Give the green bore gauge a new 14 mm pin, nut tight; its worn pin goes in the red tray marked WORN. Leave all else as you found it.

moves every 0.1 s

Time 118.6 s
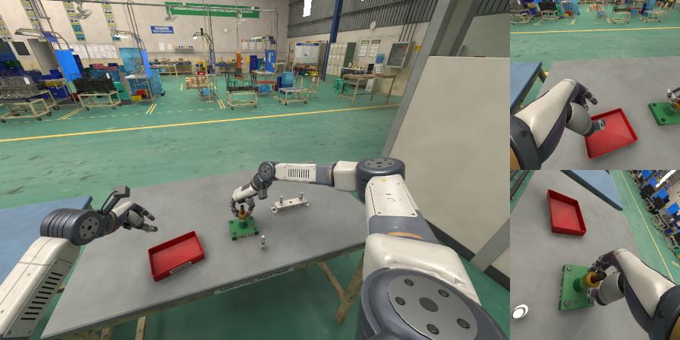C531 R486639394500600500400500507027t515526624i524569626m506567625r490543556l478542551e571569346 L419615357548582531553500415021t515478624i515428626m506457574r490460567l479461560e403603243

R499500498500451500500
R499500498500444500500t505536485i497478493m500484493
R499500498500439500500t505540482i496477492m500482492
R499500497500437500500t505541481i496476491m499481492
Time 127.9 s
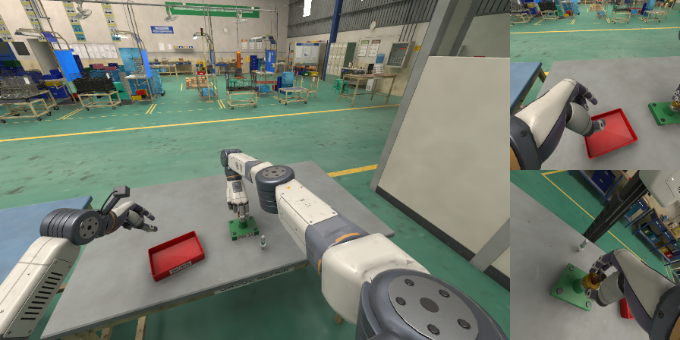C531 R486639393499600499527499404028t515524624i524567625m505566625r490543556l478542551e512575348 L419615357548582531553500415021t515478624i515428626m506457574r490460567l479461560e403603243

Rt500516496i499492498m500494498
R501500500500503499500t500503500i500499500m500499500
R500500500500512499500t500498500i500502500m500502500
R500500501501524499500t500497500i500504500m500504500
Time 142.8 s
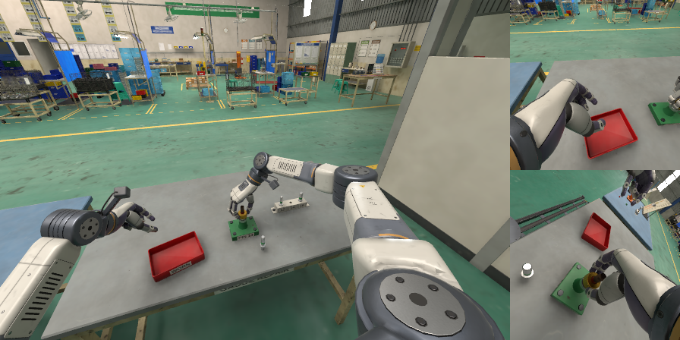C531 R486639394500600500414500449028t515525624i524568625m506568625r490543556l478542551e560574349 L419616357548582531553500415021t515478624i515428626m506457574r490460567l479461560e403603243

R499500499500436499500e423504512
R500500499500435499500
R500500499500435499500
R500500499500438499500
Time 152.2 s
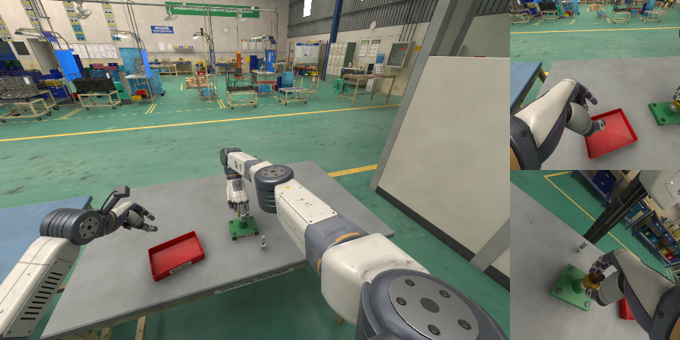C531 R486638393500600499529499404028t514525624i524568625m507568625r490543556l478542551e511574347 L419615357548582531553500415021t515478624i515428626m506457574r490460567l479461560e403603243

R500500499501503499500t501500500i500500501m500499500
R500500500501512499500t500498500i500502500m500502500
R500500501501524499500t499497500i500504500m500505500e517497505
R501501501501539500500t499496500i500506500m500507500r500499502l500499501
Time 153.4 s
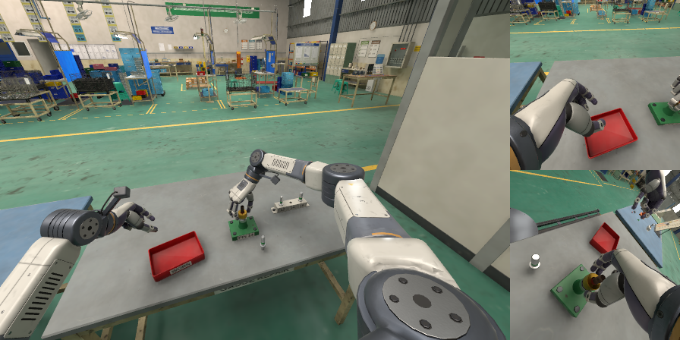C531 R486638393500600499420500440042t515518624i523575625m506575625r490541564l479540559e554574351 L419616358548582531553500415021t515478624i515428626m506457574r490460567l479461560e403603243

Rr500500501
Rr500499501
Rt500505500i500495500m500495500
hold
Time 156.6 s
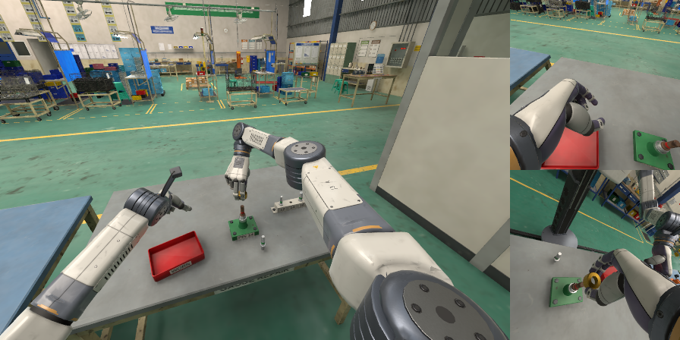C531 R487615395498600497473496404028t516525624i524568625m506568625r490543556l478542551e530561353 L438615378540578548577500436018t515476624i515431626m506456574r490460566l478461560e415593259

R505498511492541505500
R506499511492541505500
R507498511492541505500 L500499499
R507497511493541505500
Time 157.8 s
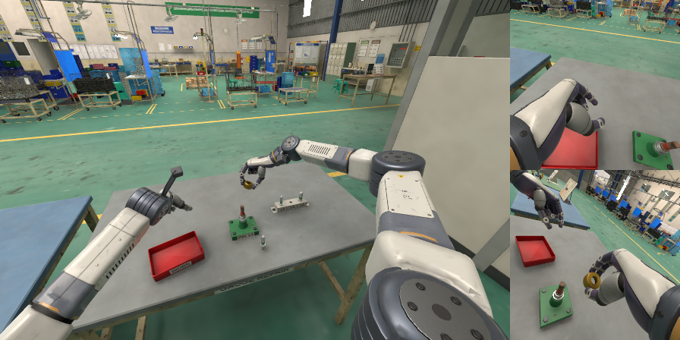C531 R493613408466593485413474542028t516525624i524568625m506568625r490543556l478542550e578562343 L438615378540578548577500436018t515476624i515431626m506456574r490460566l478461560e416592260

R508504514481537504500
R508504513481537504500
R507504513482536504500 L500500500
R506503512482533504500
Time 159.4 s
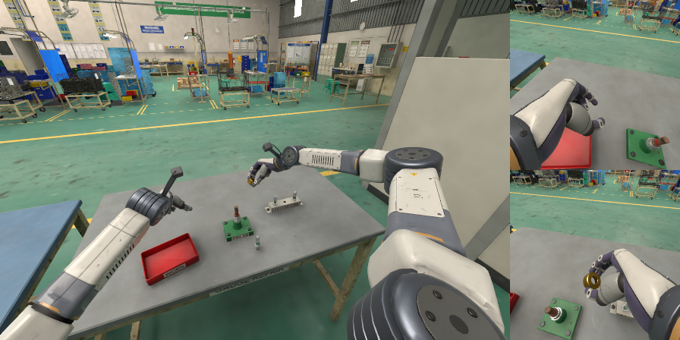C531 R497616417445582485473500596028t516525624i524568625m506568625r490543556l478542551e584558340 L439615378540578548577499436018t515476624i515431626m506456574r490460566l478461560e417593260

B500500440
B500500440
B500500447
B500500460
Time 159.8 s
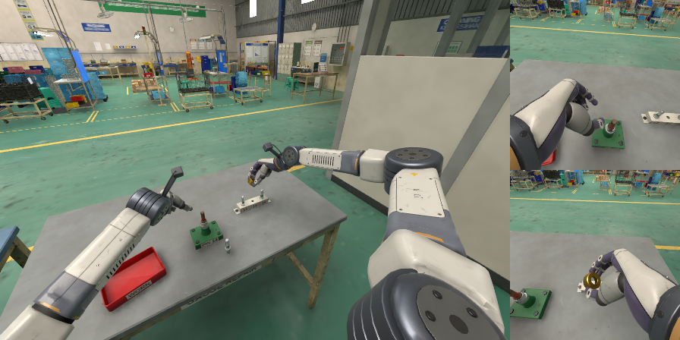C531 R496616416445582485473499596028t516525624i524568625m506568625r490543556l478542551e583558340 L438615378540578547577500436018t515476624i515431626m506456574r490460566l478461560e415592259

B500500479
R498499499499500500500
hold
R499500500
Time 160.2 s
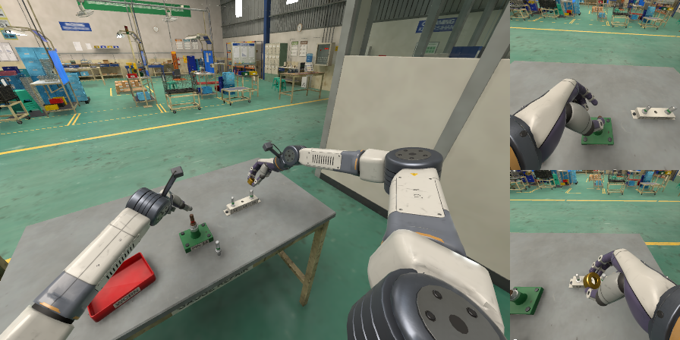C531 R496616416445582484473500596028t516525624i524568625m506568625r490543556l478542550e583558340 L438615378540578548577500436018t515476624i515431626m506456574r490460566l478461560e416592260

Ri498486496
hold
hold
hold
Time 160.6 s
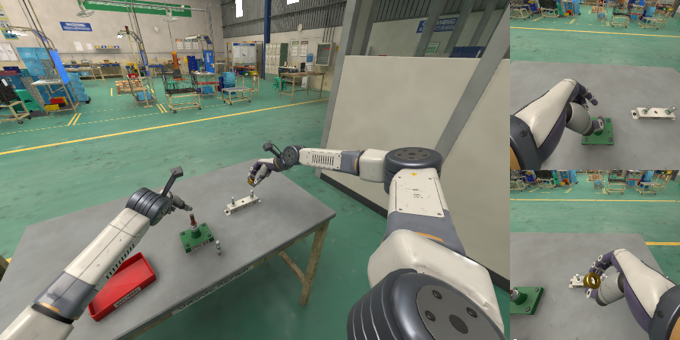C531 R496616416445582484473500596028t516525624i524568625m506568625r490543556l478542550e583558340 L438615378540578548577500436018t515476624i515431626m506456574r490460566l478461560e415593259

hold
L501510501e500500500
L503520503e500498501
L503527504e501498501
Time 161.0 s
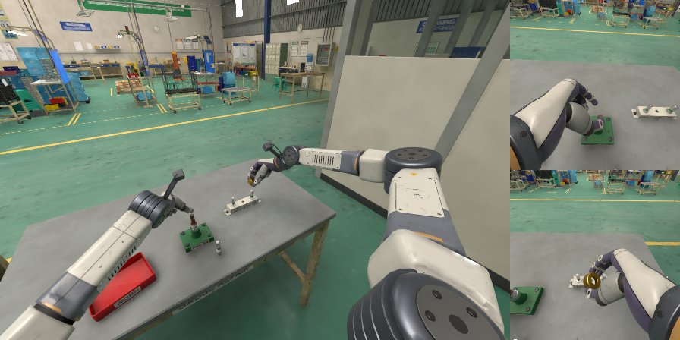C531 R497616416445582484473500596028t516525624i524568625m506568625r490543556l478542551e583558340 L439619378540578548577500436018t515476624i515431626m506456574r490460566l478461560e416592260

L503528505e502497502
L503526504e503497503
L502521503e502496503
L502517502e502496503
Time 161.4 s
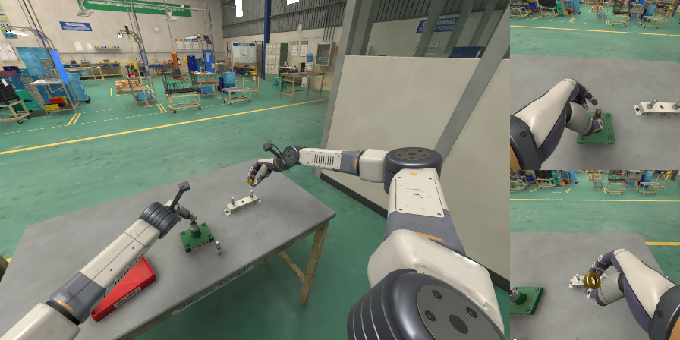C531 R497616416445582484473500596028t516525624i524568625m506568625r490543556l478542550e583558340 L440628380540578548577500436018t515476624i515431626m506456574r490460566l478461560e417591261

L502513502e503498502
L501507501e502499501
L500503501e501500500
hold
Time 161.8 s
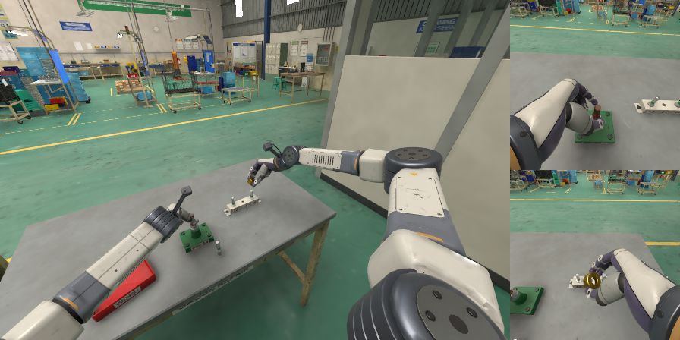C531 R496616416445582484473500596028t516525624i524568625m506568625r490543556l478542550e583558340 L440633381540578548577500436018t515476624i515431626m506456574r490460566l478461560e418591261

hold
hold
Lt500496500i500506499
Le499496501
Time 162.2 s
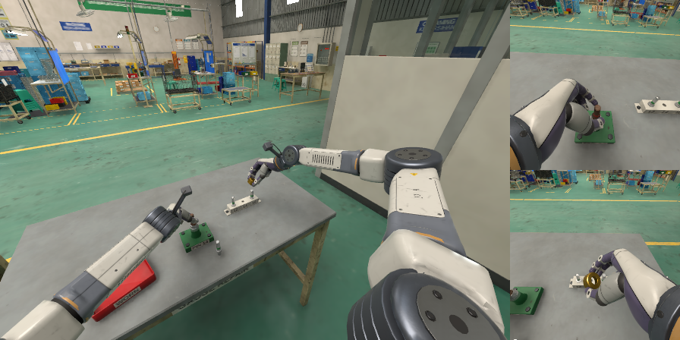C531 R496616416445582484473500596028t516525624i524568625m506568625r490543556l478542550e583558340 L440633381540578548577500436014t515474624i515434625m506456574r490460566l478461560e418590262

Lt500496500i500505500
L499500500t500496500i500503500
Li500504500
Lt500496500i500505500
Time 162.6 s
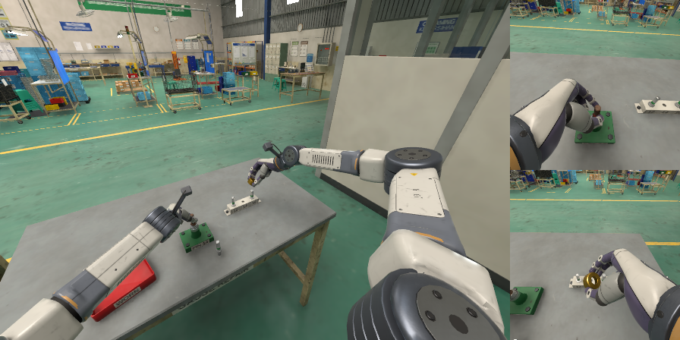C531 R497616416445582484473500596028t516525624i524568625m506568625r490543556l478542550e583558340 L440633381540578548577500436008t515470624i516438625m506456574r490460566l478461560e417590262

Lt500496500
Lt500496500i501505500
Lt500496500i500501500
Lt500497499i501505498l501500499
Lt501491497i502511496m500500497r500500498l501500497
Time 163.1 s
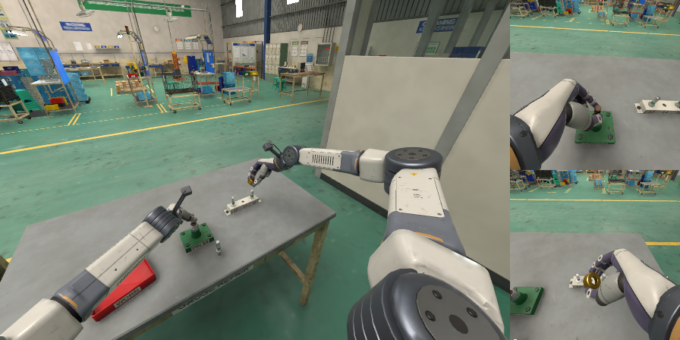C531 R497616416445582484473500596028t516525624i524568625m506568625r490543556l478542551e583558340 L440633381540578548577500436003t515466625i516441626m506456575r490460566l479461560e417590262

Lt502485494i503517493r500500497
L500494500t501484494m500500497r500500497l501500497e497494501
L500485500t501484494i502516494m500500497r500500497l501500497e494488501
L500475499t502484495m500500497r500500497e493488501
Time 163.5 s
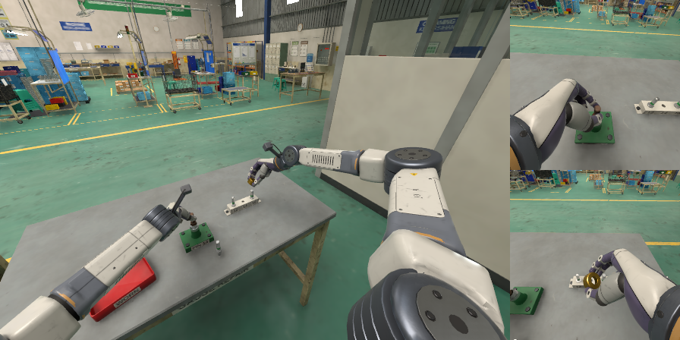C531 R497616416445582484473500596028t516525624i524568625m506568625r490543556l478542551e583558340 L440630381540578548577500436001t515466624i516443625m506456571r490460562l479461556e416587262

L500470499t502487496i502513495m500500497r500500497l500500498
L494473493498504506500t503485495i503515494m500500497r500500497l500500498
L484480482495510515500t503484495i503516494m500500497l500500498
L474490471491516523500m500500497r499499498l500499498
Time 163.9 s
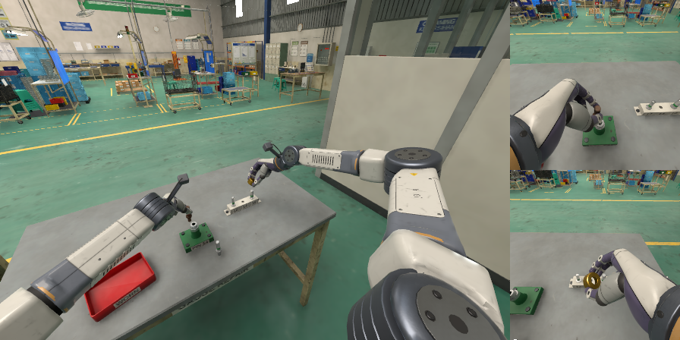C531 R496616416445582484473500596028t516525624i524568625m506568625r490543556l478542550e583558340 L438621378536583543573504432002t515466624i517443625m506456567r491460558l479461553e411582261

L469498466490519527500m500500497e467478484
L469503464489521529500e469477483
L470506463488521530500m500499498r500499499l500499499e472478482
L470510463488521530500e475482481
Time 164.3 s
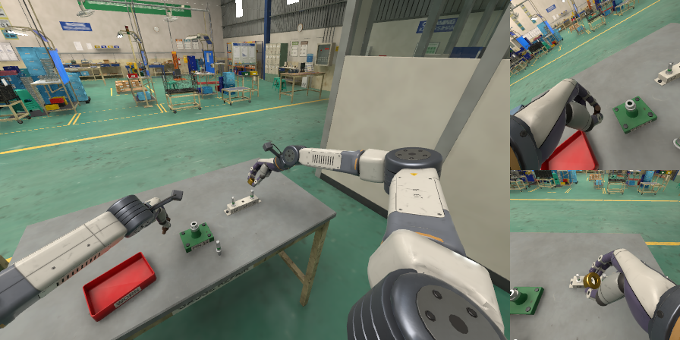C531 R497616416445582484473500596028t516525624i524568625m506568625r490543556l478542551e583558340 L426621365513596526551516416001t515465624i517443625m506455564r490459557l479460552e399574254

L470516463488520530500e478485481
L469524463488520529500r500498499l500499499e480487481
L470530463488520529500e483490483
L471534465489519528500e486496484
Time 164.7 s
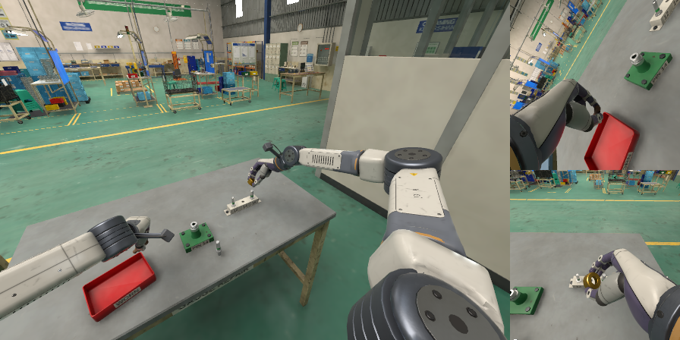C531 R497616416445582484473500596028t516525624i524568625m506568625r490543556l478542550e583558340 L411630347473596510515514402002t515465624i517443625m506454563r490457556l478458551e391569246

L474534467490518526500e488499485
L478530471491515522500e491501488
L483523477493512517500e493500491
L489514486495508511500
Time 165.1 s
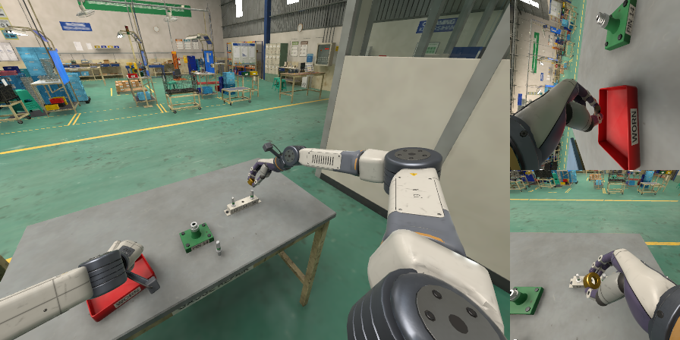C531 R497616416445582484473500596028t516525624i524568625m506568625r490543556l478542550e583558340 L401642336446584507491503400002t515466624i517443625m506454563r490457556l478458550e387569241

L495506494
Rt501524493i497486496m500488495 Lt504484495
hold
hold
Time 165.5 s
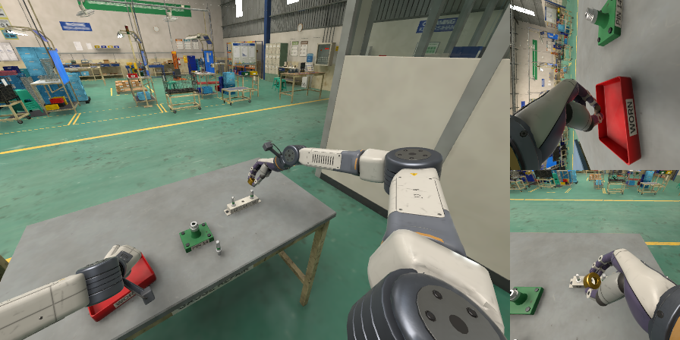C531 R496616416445582484473500596029t515525624i523568625m506568625r490543556l478542550e583558340 L400643334443582507487500401002t516466624i517442625m506454563r490457556l478458550e386569240

L501512500
L500524500
L500529500
L500524500501499500500
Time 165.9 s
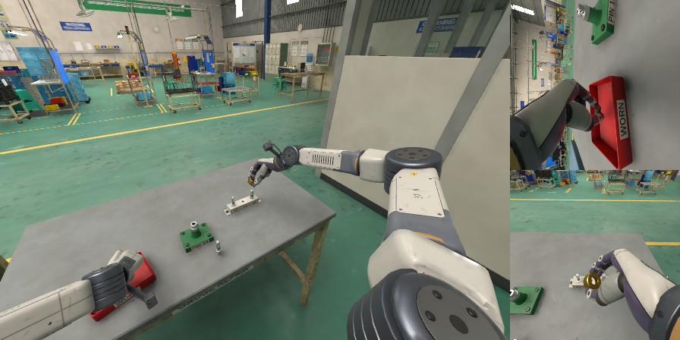C531 R497616416445582484473500596029t515524624i523568625m506568625r490543556l478542551e583558340 L400651334443582507487500401002t517465624i517442625m506454563r490457556l478458550e387574241

L501519500e505511503
L501515499
L500508500
Rt503525492i499487496
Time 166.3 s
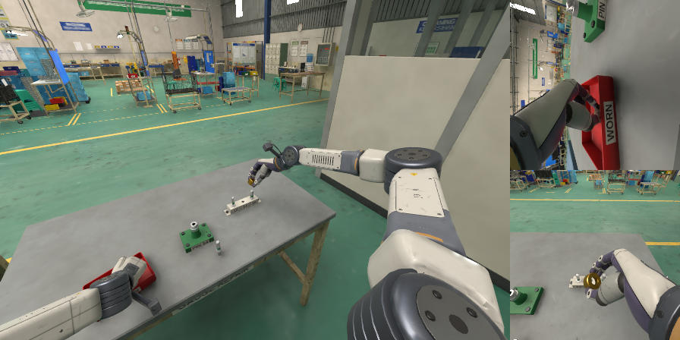C531 R497616416445582484473500596029t515524624i523568625m506568625r490543556l478542551e583558340 L400657334443582507488501401002t517465624i517442625m506454563r490457556l478458550e389578242

Lt501484494
hold
hold
Lt501492498i501508498
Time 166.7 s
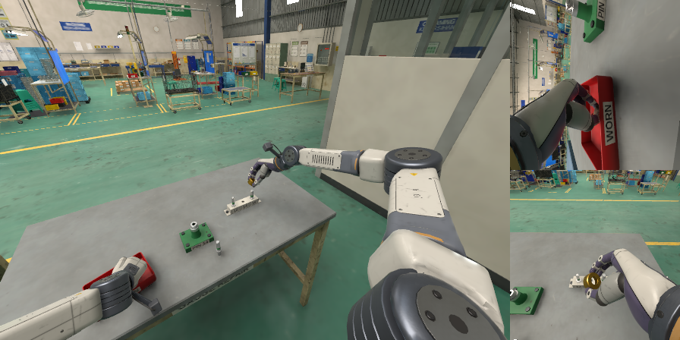C531 R497616416445582484473500596028t515524624i523568625m506568625r490543556l478542551e583558340 L400657334443582507488501401002t517465624i517442625m506454563r490457556l478458550e389578242

Lt501500500i500501500
Lt500503500i500498500
L500498500t500504500i500496499
L499486499501499498500t499510500i499489499m500500502r500501502l500501501
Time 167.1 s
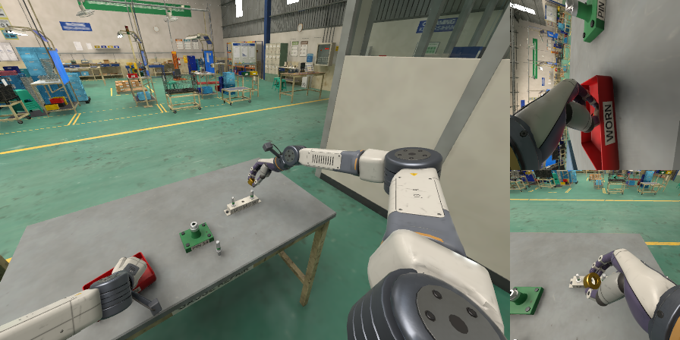C531 R497616416445582484473500596028t515524624i523568625m506568625r490543556l478542550e583558340 L400657334443582507488500401006t517468624i517440625m506454563r490457556l478458550e389578242

L500470500502498495500t499514500i499484500m500502506r500503503l501502505
L503454501504497491500t499511500i499488500m500501504r500502506l500501504e487474489
L509446503505496487500m500500506r500501504l501502504e488471490
L523450509507493482500t499502500m500500506l501501504
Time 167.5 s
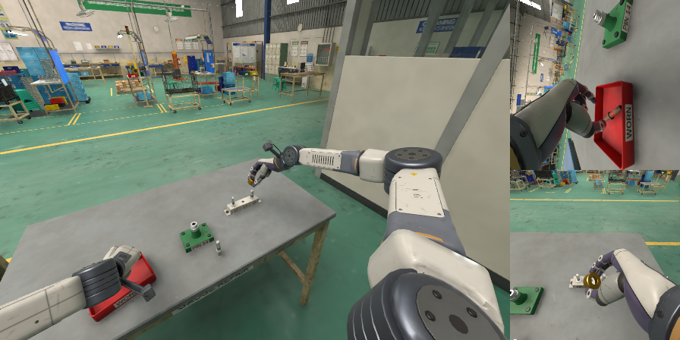C531 R497616416445582484473500596028t515524624i523568625m506568625r490543556l478542550e583558340 L401641335452587509492507401026t516481624i515425625m506456569r490460561l478460555e385569238

L538459515507490477500r500500502l501501504
L548469520508489474500m500501503r500500502
L551475521508489473500r500500502e511508514
L552481521507489473500r500500502l500500501e514512516
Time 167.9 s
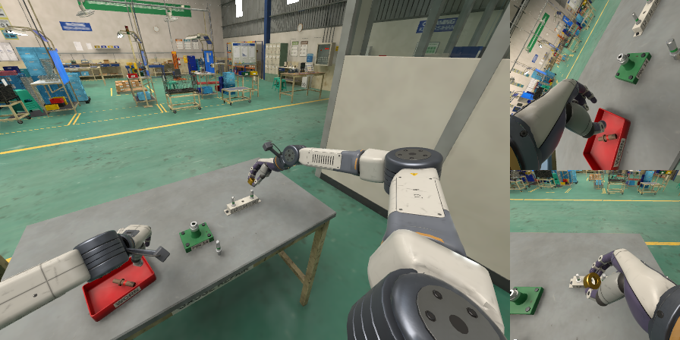C531 R496616416445582484473500596028t515524624i523568625m506568625r490543556l478542551e583558340 L420628342482597515511517402026t515482624i515424625m506457574r490460564l479461559e387569241

L553485522507488472500r500500502e516517516
L554495522506488470500e520526517
L555503522504488468500e523533516
L554510522503488468500e527536516
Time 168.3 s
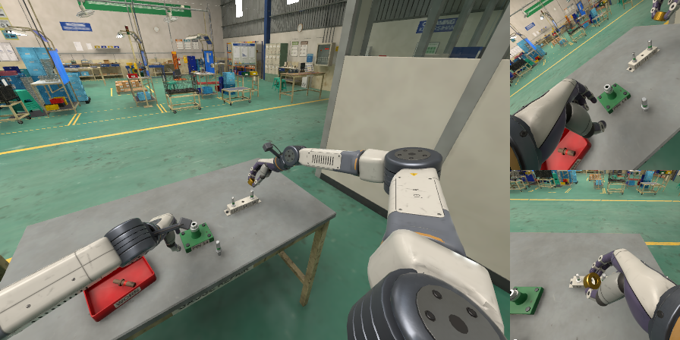C531 R497616416445582484473500596028t515524624i523568625m506568625r490543556l478542550e583558340 L442625351519596523533516407026t515482624i515424625m506457574r490460566l479461560e394578248

L553515521502488469500e530538514
L545520518502490476500e529535510
L536524514501493482500e527531508
L526525510501496489500e522523505
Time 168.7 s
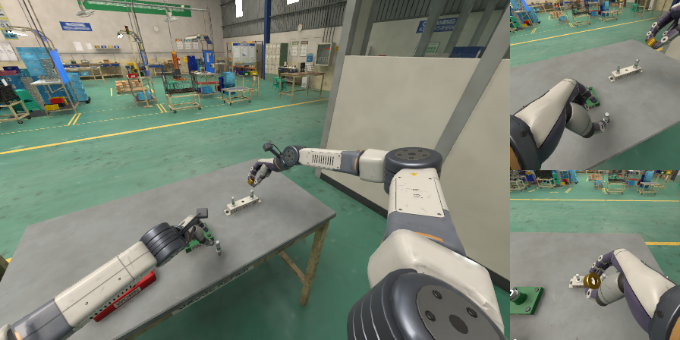C531 R496616416445582484473500596028t515524624i523568625m506568625r490543556l478542551e583558340 L462632359547583529549503413026t515482624i515424625m506457574r490460566l479461560e406592253

L518522507501498494500
L510513503
L504506501500500499500
hold
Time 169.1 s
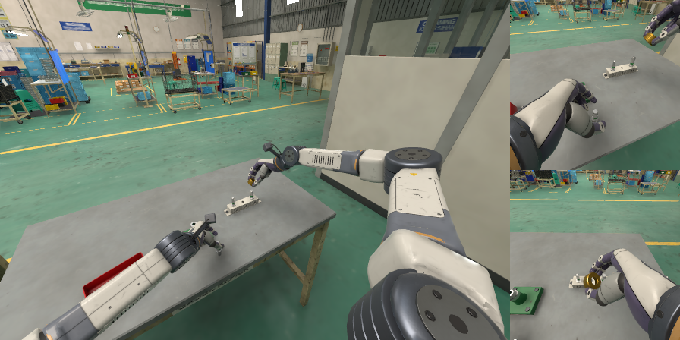C531 R497616416445582484473500596028t515524624i523568625m506568625r490543556l478542550e583558340 L467638361551580531551500414026t515482624i515424625m506457574r490460566l479461560e411597254

hold
hold
L497507504t500495500i500504500
L494514508
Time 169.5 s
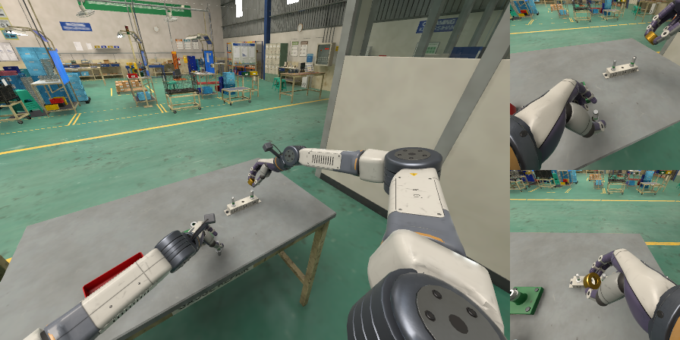C531 R496616416445582484473500596028t515524624i523568625m506568625r490543556l478542550e583558340 L466640362551580530551500414023t515480624i515427625m506457574r490460566l479461560e411597254

L495519507t500495500i500504500
L498519504500499500500t500499500i500501500
L499517501t500494499i500506499m500500498r500500499l500500499
L500513500t500498500i500502500m500499500r500500501l500499500
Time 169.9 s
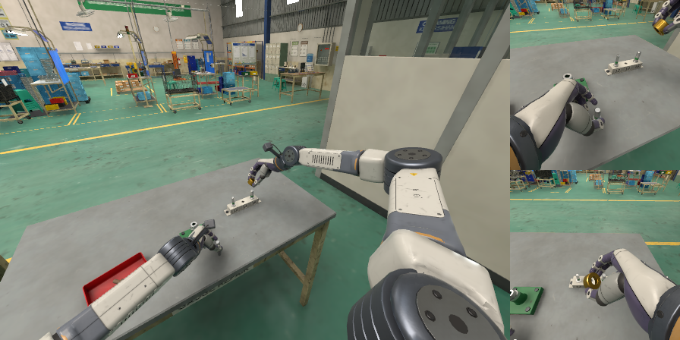C531 R497616416445582484473500596028t515524624i523568625m506568625r490543556l478542550e583558340 L465646364551580531551500414015t515475624i515431625m506457573r490460565l479461559e414600254

Lt501492499i501507499m500500498r500500499l500499498
L500503500t500499500i500501500m500500501r500500501l501500500
L500500500t499503501i499498501l500501501
Lt499505501
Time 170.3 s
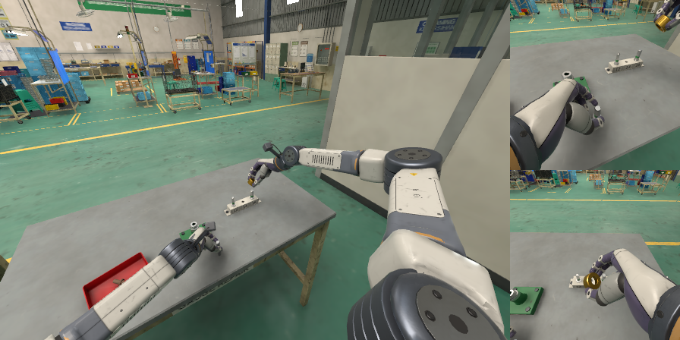C531 R497616416445582484473500596028t515524624i523568625m506568625r490543556l478542550e583558340 L465648364551580531551500414015t515474624i515431625m507457574r490460566l479461559e415601254

hold
Lt500494500i500505500
Li500506500
Lt500494500i500506500
